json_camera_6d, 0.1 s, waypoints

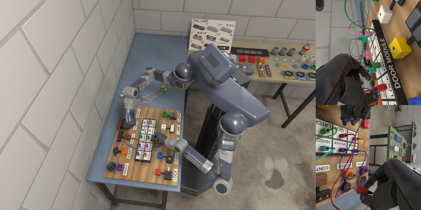R -207 142 1277, -55 65 53, 54 76 -36, 3, tips 15 33 124, 16 57 126, 7 45 63, -10 43 56, -22 42 51. L -32 252 1321, -73 50 47, 21 81 -55, 12, tips 15 -28 124, 15 -67 125, 6 -43 74, -10 -41 66, -21 -39 60. Base. Camera 1289, 0 -61 -79
{"right": {"position": [-0.207, 0.142, 1.277], "rotation": [0.634, -0.083, 0.769, 0.541, 0.758, -0.365], "gripper": 0.003, "thumb": [0.015, 0.033, 0.124], "index": [0.016, 0.057, 0.126], "middle": [0.007, 0.045, 0.063], "ring": [-0.010, 0.043, 0.056], "little": [-0.022, 0.042, 0.051]}, "left": {"position": [-0.032, 0.252, 1.321], "rotation": [0.652, 0.304, 0.694, 0.205, 0.811, -0.548], "gripper": 0.012, "thumb": [0.015, -0.028, 0.124], "index": [0.015, -0.067, 0.125], "middle": [0.006, -0.043, 0.074], "ring": [-0.010, -0.041, 0.066], "little": [-0.021, -0.039, 0.060]}, "base": [0.000, 0.000, 0.000]}

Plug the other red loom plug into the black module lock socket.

{"right": {"position": [-0.207, 0.142, 1.277], "rotation": [0.634, -0.083, 0.769, 0.541, 0.758, -0.364], "gripper": 0.000, "thumb": [0.016, 0.046, 0.120], "index": [0.018, 0.044, 0.120], "middle": [0.007, 0.045, 0.063], "ring": [-0.010, 0.042, 0.056], "little": [-0.021, 0.041, 0.051]}, "left": {"position": [-0.013, 0.246, 1.289], "rotation": [0.702, -0.015, 0.712, 0.448, 0.786, -0.426], "gripper": 0.013, "thumb": [0.015, -0.027, 0.124], "index": [0.015, -0.066, 0.126], "middle": [0.006, -0.043, 0.072], "ring": [-0.010, -0.041, 0.065], "little": [-0.021, -0.039, 0.059]}, "base": [0.000, 0.000, 0.000]}
